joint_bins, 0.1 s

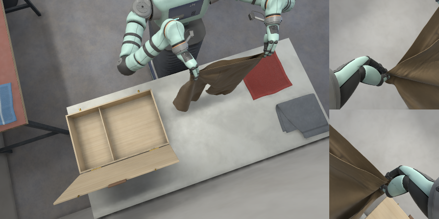R joints 83 49 -23 117 92 -127 96, 485 -125 1384, 50 8 -86, 85 14 50, 0, tips 11 41 100, 20 46 105, 8 52 107. L joints 70 70 -17 120 89 -94 72, 489 205 1384, 55 -16 -82, -79 22 -57, 0, tips 17 -41 102, 19 -47 106, 6 -41 103. Torso joints 335. Base. Camera 749 -350 2243, -19 7 -98, 32 95 1

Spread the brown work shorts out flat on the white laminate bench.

128 128 128 128 128 128 128 0 128 128 128 128 128 128 128 128 128 128 128 128 128 128 128 128 0 128 128 128 128 128 128 128 128 128 128 128 128 128
